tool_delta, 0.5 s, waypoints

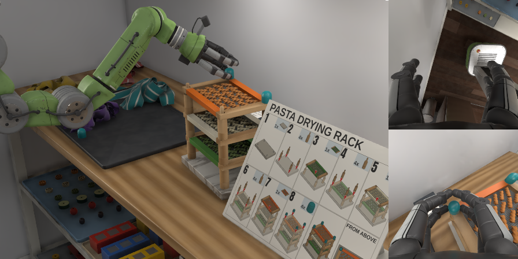R 71 538 1611, 84 54 -3, -4 0 -100, 0, tips 18 -7 147, 18 5 147, -18 20 147, -18 -17 147. L -945 735 1898, 0 100 0, 81 0 -58, 126, tips 18 74 147, 18 -74 147, -18 -74 147, -18 74 147. Base. Camera 803, -2 41 91, 100 5 0

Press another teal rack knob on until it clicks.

R515500490500500500501t500503499i500495498m500493498r500507498 L500500500500500500500 B500500500
